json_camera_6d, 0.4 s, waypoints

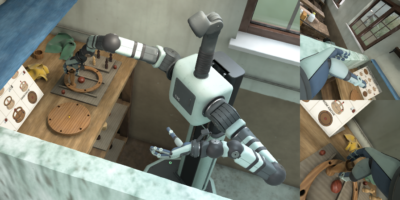R -431 -151 2102, -9 69 72, -96 -26 13, 44, tips 13 11 105, 20 68 106, 5 68 105, -8 34 56. L 40 145 1413, -79 -55 28, 62 -68 39, 81, tips 13 10 103, 18 -89 104, 3 -89 105, -11 -90 102. Base. Camera 1553, 9 -69 -72
{"right": {"position": [-0.431, -0.151, 2.102], "rotation": [-0.277, 0.676, -0.683, -0.956, -0.262, 0.128], "gripper": 0.044, "thumb": [0.013, 0.011, 0.105], "index": [0.020, 0.068, 0.106], "middle": [0.005, 0.068, 0.105], "ring": [-0.008, 0.034, 0.056]}, "left": {"position": [0.040, 0.145, 1.413], "rotation": [0.022, -0.482, -0.876, 0.616, -0.683, 0.391], "gripper": 0.081, "thumb": [0.013, 0.010, 0.103], "index": [0.018, -0.089, 0.104], "middle": [0.003, -0.089, 0.105], "ring": [-0.011, -0.090, 0.102]}, "base": [0.000, 0.000, 0.000]}

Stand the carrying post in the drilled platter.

{"right": {"position": [-0.432, -0.139, 2.114], "rotation": [-0.278, 0.676, -0.683, -0.956, -0.263, 0.129], "gripper": 0.044, "thumb": [0.013, 0.011, 0.105], "index": [0.020, 0.068, 0.106], "middle": [0.005, 0.068, 0.105], "ring": [-0.008, 0.033, 0.055]}, "left": {"position": [0.040, 0.145, 1.413], "rotation": [0.023, -0.483, -0.875, 0.617, -0.683, 0.392], "gripper": 0.081, "thumb": [0.013, 0.010, 0.103], "index": [0.018, -0.089, 0.104], "middle": [0.003, -0.089, 0.105], "ring": [-0.011, -0.090, 0.102]}, "base": [0.000, 0.000, 0.000]}
